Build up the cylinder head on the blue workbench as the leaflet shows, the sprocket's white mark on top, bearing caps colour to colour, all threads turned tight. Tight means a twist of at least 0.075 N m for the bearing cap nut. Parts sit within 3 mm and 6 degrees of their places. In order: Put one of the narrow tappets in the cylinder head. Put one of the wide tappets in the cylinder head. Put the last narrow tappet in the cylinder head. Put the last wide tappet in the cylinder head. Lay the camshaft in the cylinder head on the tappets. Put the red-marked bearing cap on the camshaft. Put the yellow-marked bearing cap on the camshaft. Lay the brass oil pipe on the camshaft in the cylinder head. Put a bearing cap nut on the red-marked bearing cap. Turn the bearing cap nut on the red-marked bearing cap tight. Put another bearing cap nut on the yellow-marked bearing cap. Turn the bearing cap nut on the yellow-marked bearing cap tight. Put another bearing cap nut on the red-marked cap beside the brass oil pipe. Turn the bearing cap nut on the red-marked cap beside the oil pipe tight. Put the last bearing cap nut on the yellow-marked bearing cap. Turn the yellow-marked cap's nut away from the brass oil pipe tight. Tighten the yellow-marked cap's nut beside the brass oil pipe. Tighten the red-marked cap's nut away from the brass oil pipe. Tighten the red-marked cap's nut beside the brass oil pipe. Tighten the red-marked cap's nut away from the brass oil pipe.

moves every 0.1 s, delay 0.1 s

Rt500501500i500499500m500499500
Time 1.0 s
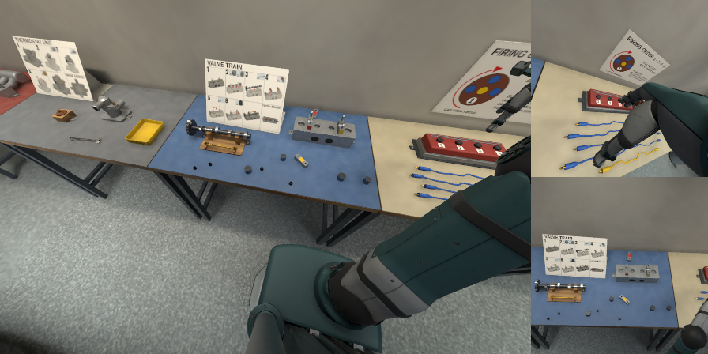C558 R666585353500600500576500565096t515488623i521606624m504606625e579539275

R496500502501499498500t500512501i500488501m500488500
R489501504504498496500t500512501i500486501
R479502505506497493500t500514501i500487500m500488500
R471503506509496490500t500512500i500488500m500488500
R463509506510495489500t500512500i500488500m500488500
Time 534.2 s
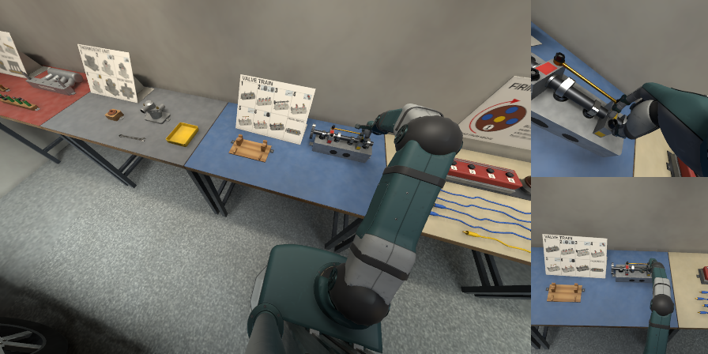C558 R623662410501600503544497590000t506537624i527554625m507545570e580566312

Rt510507499i497493498
Ri497493497
Rt510507498i496493496
Rt510508497i496492496
Rt510509497i496491496
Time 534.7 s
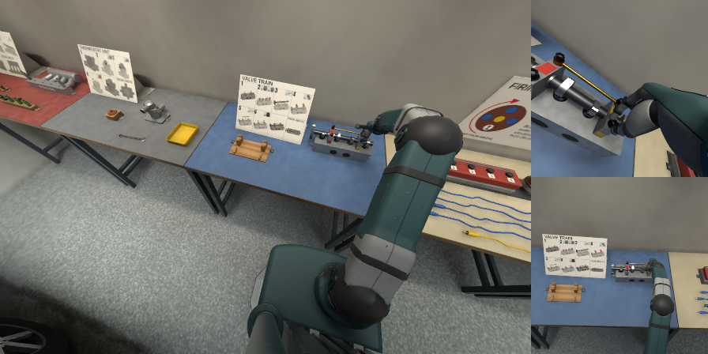C558 R623661410501600503544497590000t509537625i523554625m507545570e580565312

Rt509511496i496491496
Rt509512496i497490496
hold
hold
Rt503498500i499502500
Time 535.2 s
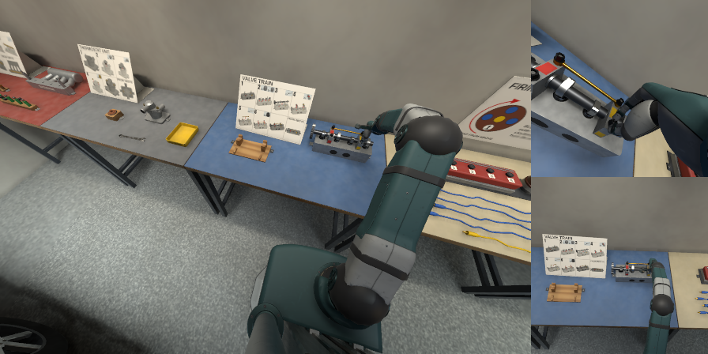C558 R623662410501600503544497590002t515534625i517557625m507545570e580566312

Rt502496500i498505500
Rt500496500i500505500
Rt495498500i504502500
Rt490501500i509499500
Rt489505500i511496500
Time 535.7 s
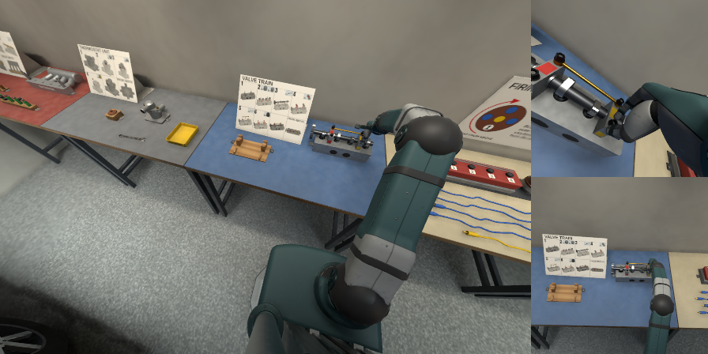C558 R623662410501600503544497590008t515530625i517561625m507545570e580566312

Rt493506499i508494499
Rt499508499i501493499
Rt506510498i496490497
Rt509511498i494488496
Rt510507499i496492498
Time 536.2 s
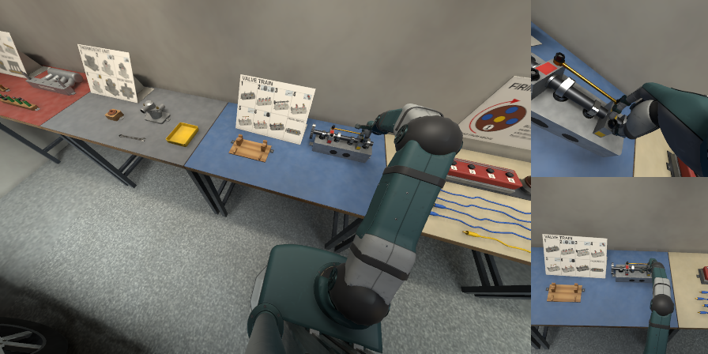C558 R623662410501600503544497590000t506538624i526553624m507545570e580566312

hold
Rt510507498i497493497
Ri496492496
Rt510509497i496492496
Ri496491496
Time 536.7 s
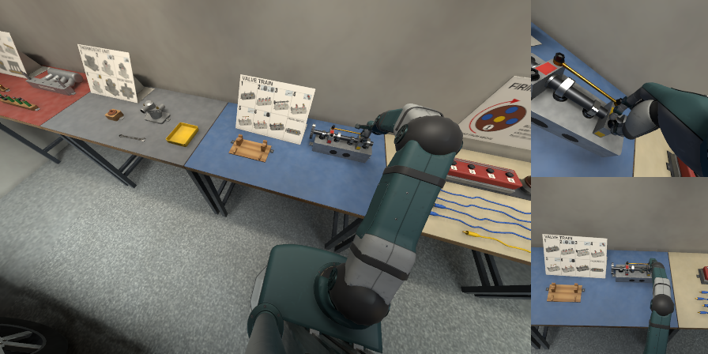C558 R623662410501600503544497590000t509536625i523554625m507545570e580566312

Rt509511497i496490496
Rt508512496
Rt508513496
Rt503499500i499501500
Rt502496500i499504500
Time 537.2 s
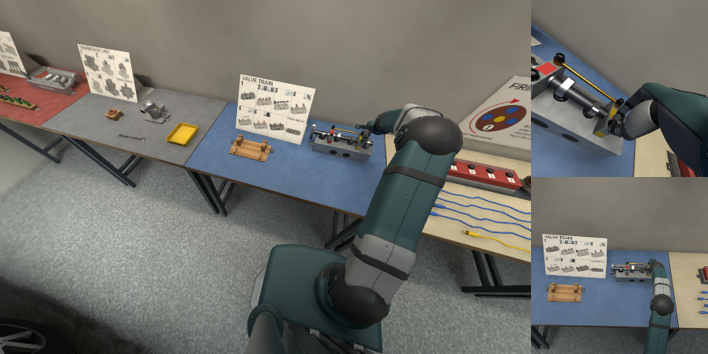C558 R623662410501600503544497590002t515534625i516557625m507545570e580566312

Ri499505499
Rt498497499i503503499
Rt492500500i507501500
R500500500t489504499i511497500
Rt490506500i510495500
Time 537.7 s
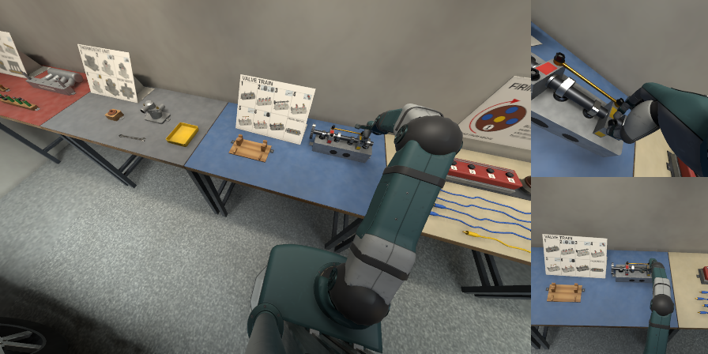C558 R623662410501600503544497590008t514530625i519561625m507545570e580566312

Rt496507500i504493500
Rt504509499i498491498
Rt509511498i494488497
Rt510507499i495492497
hold
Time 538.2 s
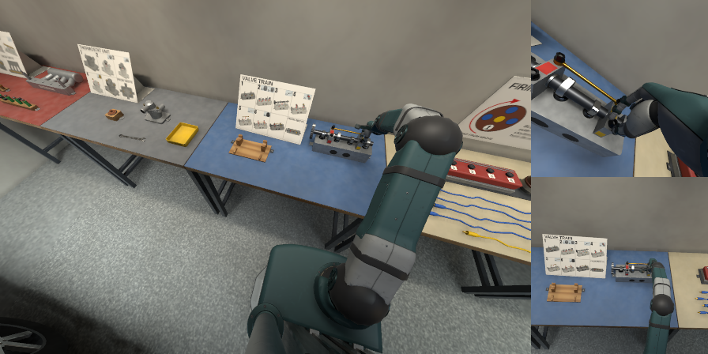C558 R623662410501600503544497590000t507538624i526553625m507545570e580566312

Rt509507499i496493497
Rt509508498
Rt510509497i496492496
hold
Rt510511496i497490496
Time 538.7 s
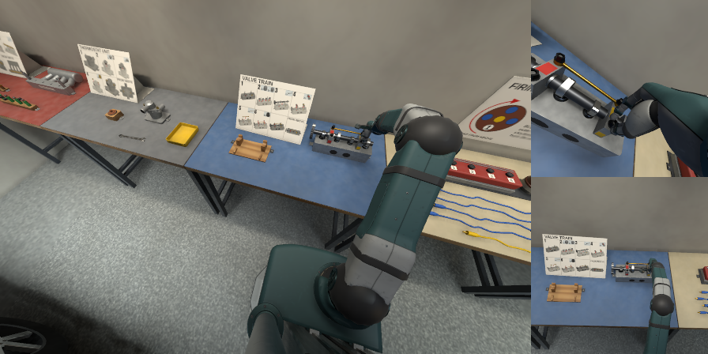C558 R623662410501600503544497590000t510536625i522555625m507545570e580566312

Ri498490496
hold
Rt504500500i498501500
Rt503497500i498503500
Rt503496500i499505500
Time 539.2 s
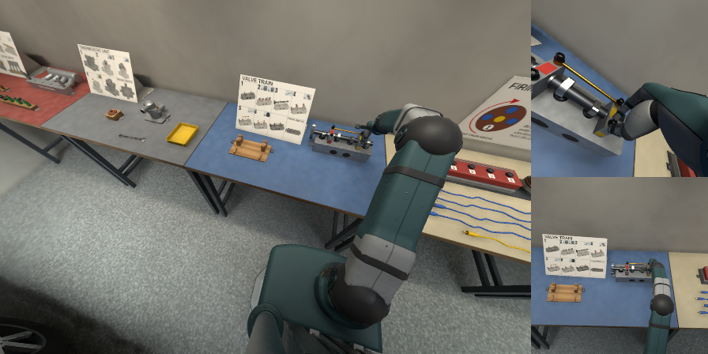C558 R623662410501600503544497590002t515534625i517557625m507545570e580566312

Rt500497499i501503499
Rt494499500i506502500
Rt489502500i509498500
Rt488505500i510495500
Rt493506500i506494500
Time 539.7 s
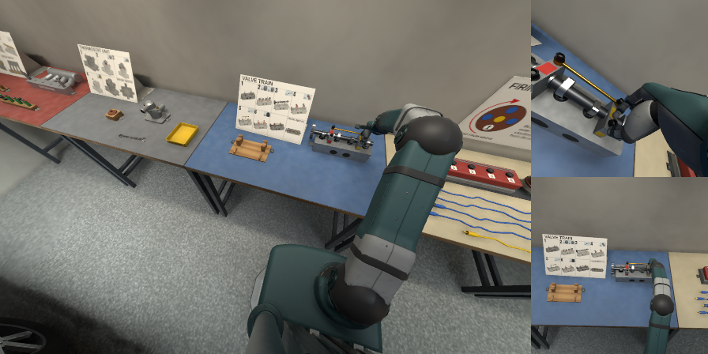C558 R623662410501600503544497590008t511530625i522561625m507545570e580566312

Rt501508499i500492499
Rt507511498i495489497
Rt509511498i494488496
Rt510507499i496493497
hold
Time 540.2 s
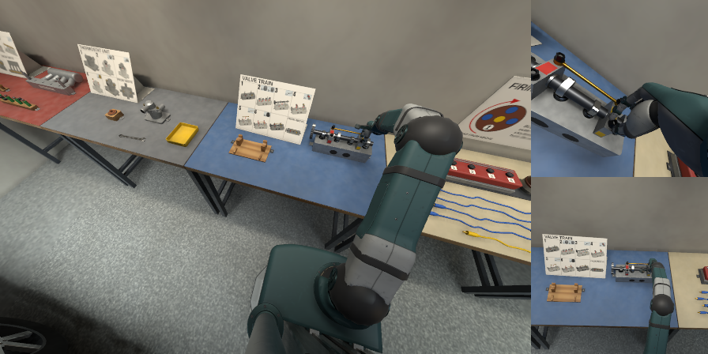C558 R622662410501600503544497590000t507538624i525553625m507545570e580566312

Rt510508498i497493497
Rt510509497i496492496
hold
Rt510510496i497491496
Rt509511496i497490496
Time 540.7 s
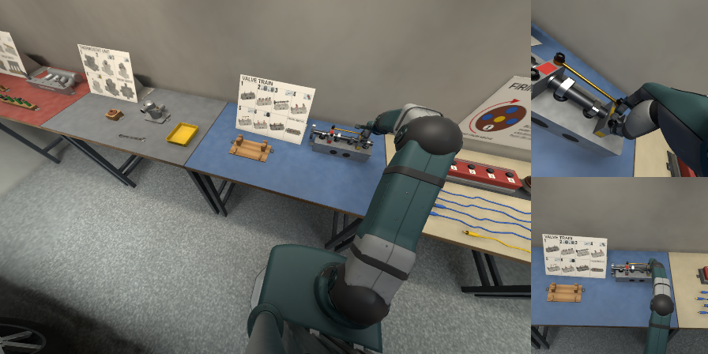C558 R623662410501600503544497590000t511535625i521556625m507545570e580566312

hold
Rt507513496
Rt503499500i499502500
Rt502496500i499505500
hold
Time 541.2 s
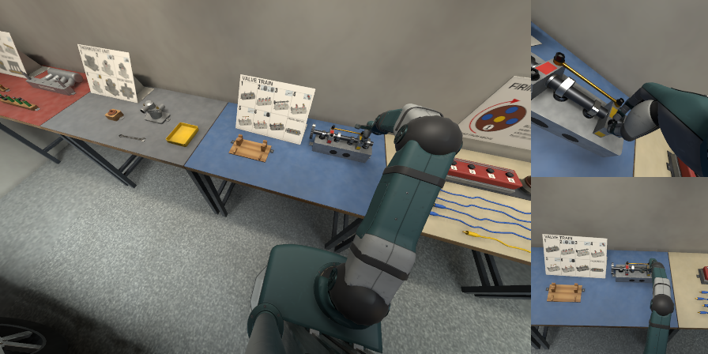C558 R623662410501600503544497590003t516533625i516557625m507545570e580566312

Rt496498500i503503500
Rt491501500i508500500
Rt488504500i511496500
Rt491506500i508494500
Rt498507499i503493499
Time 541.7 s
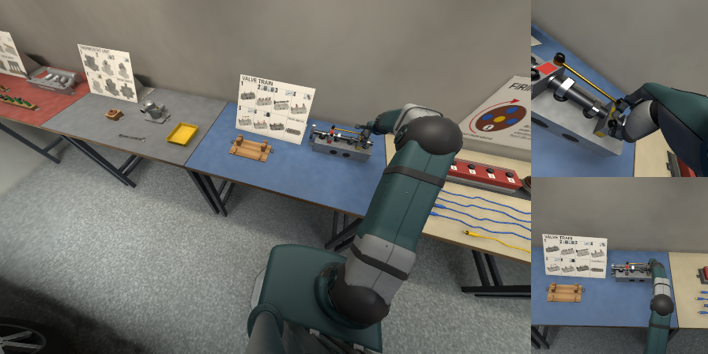C558 R623662410501600503544497590006t509532625i524560625m507545570e580566312

Rt505510499i497490498
Rt509511498i494489497
Rt510507499i495492498
hold
Rt510507498i497493496
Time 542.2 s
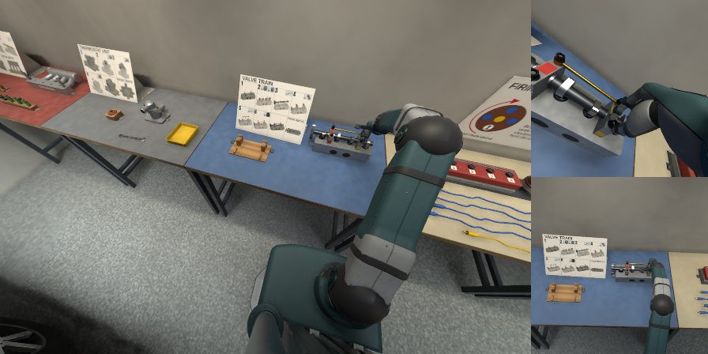C558 R623662410501600503544497590000t507538625i524553626m507545570e580566312

Ri497492496
Rt510510497i497492496
Ri497491496
Rt509511496i497490496
hold
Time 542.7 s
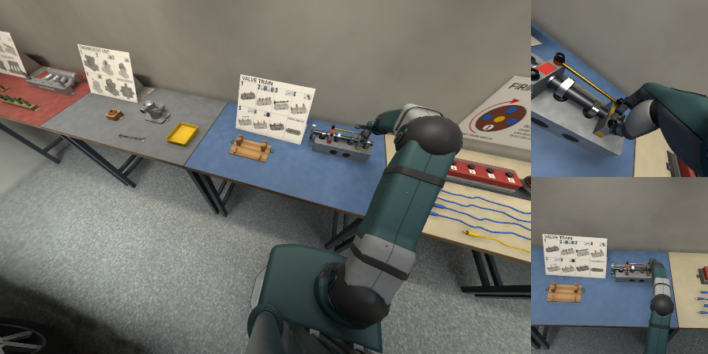C558 R623662410501600503544497590000t511535625i520556625m507545570e580566312

Rt508512496i499489496
Rt504500500i498501500
Rt503497500i498504500
Rt502496499i499505499
Rt498497499i502503499
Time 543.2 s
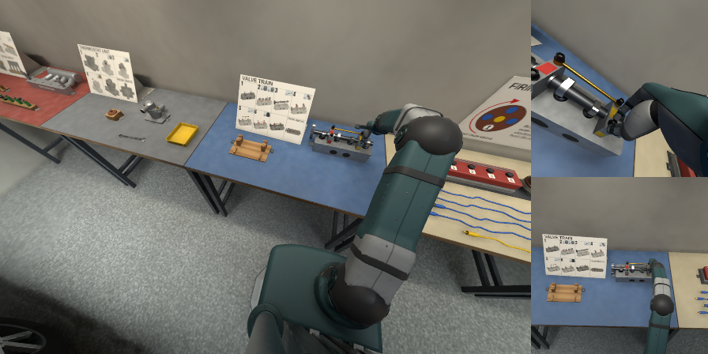C558 R622662410501600503544497590004t516532625i516559626m507545570e580566312

Rt493499500i507501500
Rt489503500i510497500
Rt489505500i510495500
Rt495507500i505494500
Rt502509500i499492499
